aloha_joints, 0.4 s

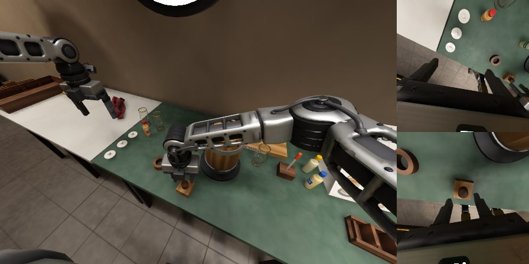R joints 85 -6 -109 86 -94 72 89, 342 103 92, 0 0 -100, 9 -100 0, 50. L joints -48 123 31 78 116 -75 7, 469 451 253, 0 0 -100, 0 -100 0, 110. Torso joints 471. Base. Camera 121 13 548, 72 12 -69, 16 -99 0
[-0.832, 2.152, 0.544, 1.369, 2.033, -1.308, 0.117, 1.00, 1.482, -0.111, -1.895, 1.507, -1.641, 1.254, 1.550, 0.45, 0.471, 0.000, 0.000, 0.000]

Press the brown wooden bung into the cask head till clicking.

[-0.831, 2.152, 0.544, 1.369, 2.033, -1.308, 0.117, 1.00, 1.403, -0.133, -1.955, 1.434, -1.696, 1.196, 1.528, 0.45, 0.471, 0.000, 0.000, 0.000]
